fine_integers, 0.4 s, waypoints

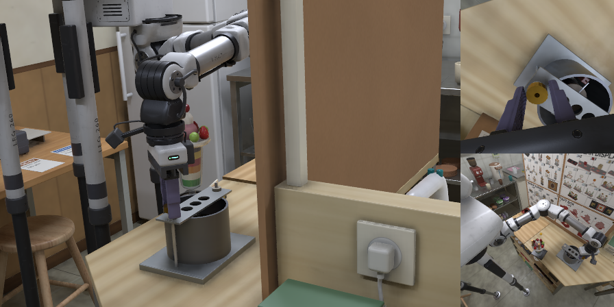R 527 -514 126, 0 0 -100, -65 76 0, 33. Base. Camera 1065 -1463 551, -39 87 -29, 92 39 -6
52725,-51368,12639,10881,-29462,-26,3270,0,0,0

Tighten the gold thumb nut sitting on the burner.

52697,-51357,12590,14160,-28059,-34,0,6,7,1
